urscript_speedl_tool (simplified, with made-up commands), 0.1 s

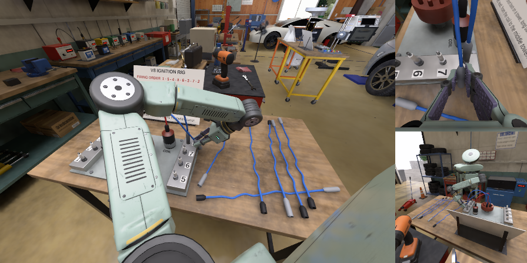R 3 422 409, -66 73 17, 25 0 97, 17. Base. Head -29 41. Camera 1352, 0 66 75, 100 0 0

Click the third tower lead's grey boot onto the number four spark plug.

speedl(in_tool([0.020, -0.001, -0.018, 0.00, 0.00, 0.00]), a=5)
rq_move(255)
set_base([0.000, 0.000, 0.00])
set_head([0.00, 0.00])
